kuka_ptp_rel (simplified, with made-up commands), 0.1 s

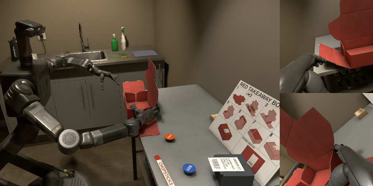R joints 54 31 -48 65 139 -35 0, 643 -89 922, -5 100 -5, 100 5 0, 96, tips 27 -28 114, 21 120 114, 4 122 114, -12 121 112, -29 119 91. L joints 48 78 -46 134 43 -51 83, 456 239 944, 27 -43 -86, -96 -20 -20, 96, tips 15 12 123, 21 -104 125, 4 -107 126, -13 -106 122, -28 -104 102. Torso joints 238. Base. Camera 475 -1257 1530, 11 91 -40, 99 -14 -3

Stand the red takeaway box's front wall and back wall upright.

R: GRIP(95.8)
R: SET_thumb({thumb_x 0.3, thumb_y 1.5, thumb_z 0.4})
R: SET_index({index_x -0.6, index_y -1.1, index_z 1.2})
